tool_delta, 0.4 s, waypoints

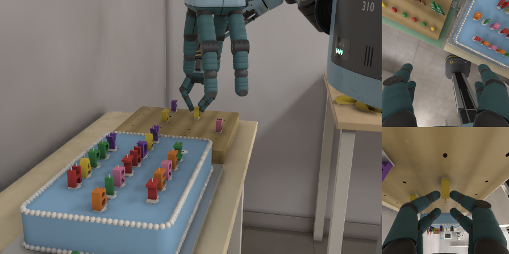R 19 379 1356, -12 81 -58, 98 0 -21, 15, tips 19 -16 131, 19 15 131, -19 16 131, -19 -16 131. L 29 129 610, 0 100 0, -20 0 98, 112, tips 19 66 131, 19 -66 131, -19 -66 131, -19 66 131. Base. Camera 1314, 0 31 95, 100 -1 0

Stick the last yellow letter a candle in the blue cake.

R502501503500500500485t500518492i500472486m500475488r500526487 L500500500500500500500 B500500500
